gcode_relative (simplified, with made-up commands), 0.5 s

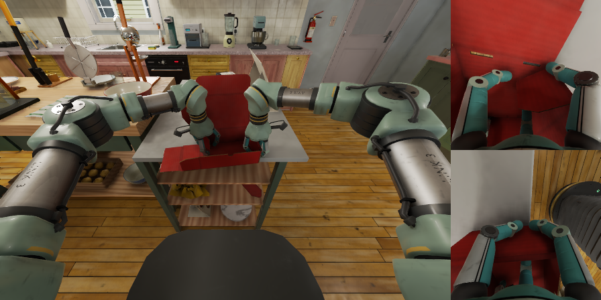R 556 -130 866, 0 -12 -99, -88 47 -5, 16, tips 0 -15 147, 13 8 147, -16 10 147. L 598 81 860, 12 -9 -99, 61 79 0, 60, tips 0 46 146, 22 -24 146, -32 -15 147. Base. Head 0 42. Camera 110 0 1285, 74 0 -67, 0 -100 0

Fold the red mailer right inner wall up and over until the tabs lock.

T1 G91 G1 X0.1 Y-0.5 Z-0.2 A0.0 B0.0 C0.0 S0.0
T1 M100 (thumb) 0.0 7.9 0.1
T1 M100 (index) -7.4 -4.3 -0.4
T1 M100 (middle) -2.3 1.1 0.2
T2 G91 G1 X-7.7 Y-0.8 Z-0.2 A-0.4 B0.6 C-0.4 S71.3
T2 M100 (thumb) 0.0 -8.1 0.3
T2 M100 (index) -10.2 10.7 -2.5
T2 M100 (middle) 13.8 8.6 -1.5
